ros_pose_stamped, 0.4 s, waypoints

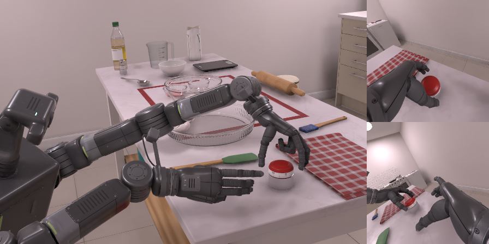R 736 162 944, 28 89 -36, 95 -22 20, 96, tips 15 -8 124, 27 143 96, 4 101 125, -12 102 121, -18 32 70. L 823 304 920, 8 -43 -90, -99 -14 -2, 83, tips 15 3 124, 24 -96 125, 6 -96 126, -10 -41 64, -22 -39 58. Camera 1039 -612 1402, -44 82 -36, 89 45 -6
right_pose: {position: {x: 0.7361, y: 0.1617, z: 0.9443}, orientation: {x: -0.610, y: -0.555, z: -0.489, w: 0.284}}
right_gripper: {position: 0.0960}
right_thumb: {thumb_x: 0.0151, thumb_y: -0.0076, thumb_z: 0.1240}
right_index: {index_x: 0.0270, index_y: 0.1433, index_z: 0.0965}
right_middle: {middle_x: 0.0036, middle_y: 0.1014, middle_z: 0.1252}
right_ring: {ring_x: -0.0124, ring_y: 0.1017, ring_z: 0.1213}
right_little: {little_x: -0.0181, little_y: 0.0324, little_z: 0.0697}
left_pose: {position: {x: 0.8228, y: 0.3043, z: 0.9205}, orientation: {x: 0.735, y: -0.639, z: 0.179, w: 0.140}}
left_gripper: {position: 0.0834}
left_thumb: {thumb_x: 0.0153, thumb_y: 0.0026, thumb_z: 0.1244}
left_index: {index_x: 0.0242, index_y: -0.0956, index_z: 0.1254}
left_middle: {middle_x: 0.0063, middle_y: -0.0959, middle_z: 0.1256}
left_ring: {ring_x: -0.0102, ring_y: -0.0409, ring_z: 0.0639}
left_little: {little_x: -0.0218, little_y: -0.0395, little_z: 0.0583}

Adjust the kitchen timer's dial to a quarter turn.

right_pose: {position: {x: 0.7364, y: 0.1610, z: 0.9450}, orientation: {x: -0.608, y: -0.556, z: -0.489, w: 0.287}}
right_thumb: {thumb_x: 0.0150, thumb_y: -0.0075, thumb_z: 0.1240}
right_index: {index_x: 0.0271, index_y: 0.1440, index_z: 0.0960}
right_middle: {middle_x: 0.0037, middle_y: 0.1015, middle_z: 0.1252}
right_ring: {ring_x: -0.0132, ring_y: 0.1023, ring_z: 0.1221}
right_little: {little_x: -0.0181, little_y: 0.0324, little_z: 0.0696}
left_pose: {position: {x: 0.8047, y: 0.2956, z: 0.9705}, orientation: {x: 0.730, y: -0.645, z: 0.178, w: 0.142}}
left_gripper: {position: 0.0835}
left_thumb: {thumb_x: 0.0152, thumb_y: 0.0025, thumb_z: 0.1243}
left_index: {index_x: 0.0241, index_y: -0.0959, index_z: 0.1254}
left_middle: {middle_x: 0.0062, middle_y: -0.0961, middle_z: 0.1256}
left_ring: {ring_x: -0.0102, ring_y: -0.0399, ring_z: 0.0659}
left_little: {little_x: -0.0211, little_y: -0.0395, little_z: 0.0594}
